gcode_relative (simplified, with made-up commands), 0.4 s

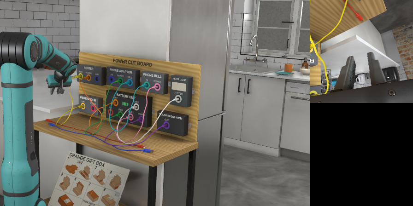R 484 512 179, 16 72 -67, -98 21 -1, 23. Camera -525 -1259 545, 68 70 -20, 72 -69 4

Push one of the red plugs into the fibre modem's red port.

G91 G1 X-26.3 Y30.7 Z-68.2 A1.8 B-0.2 C9.6 S23.3
